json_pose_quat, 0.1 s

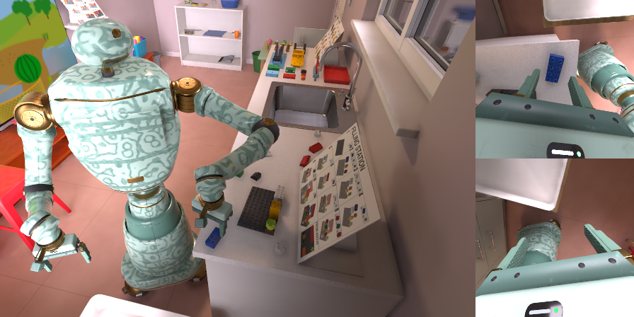R 362 -241 335, 0 0 -100, 0 -100 0, 110. L 462 241 493, 0 0 -100, -70 -72 0, 57. Base. Camera 965 169 1196, -74 21 -64, 27 96 1
{"right": {"position": [0.362, -0.241, 0.335], "rotation": [0.000, -1.000, 0.000, 0.000], "gripper": 0.110}, "left": {"position": [0.462, 0.241, 0.493], "rotation": [0.000, 0.926, -0.377, -0.001], "gripper": 0.057}, "base": [0.000, 0.000, 0.000]}

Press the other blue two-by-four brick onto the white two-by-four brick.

{"left": {"position": [0.462, 0.241, 0.492], "rotation": [0.000, 0.926, -0.377, 0.001]}}
